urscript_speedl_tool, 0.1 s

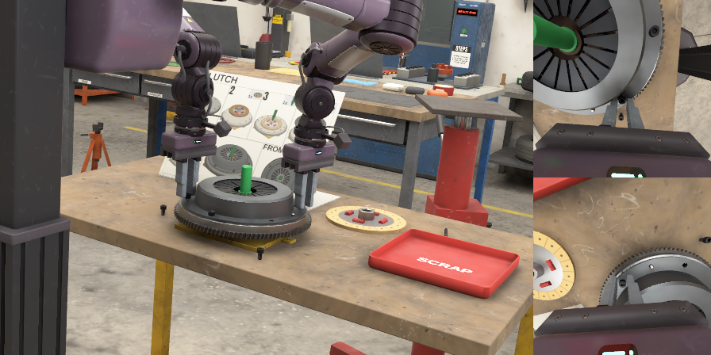R 114 423 1510, 0 100 0, -68 0 -73, 17. L -128 424 1523, 0 100 0, -69 0 -73, 16. Base. Camera 1296, 2 24 97, 100 -9 0

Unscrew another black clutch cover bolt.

speedl(in_tool([0.000, -0.009, -0.001, 0.00, -0.02, -1.31]), a=5) # right
rq_move(252) # right
speedl(in_tool([0.000, 0.008, -0.001, 0.00, 0.04, -1.30]), a=5) # left
rq_move(255) # left
set_base([0.000, 0.000, 0.00])
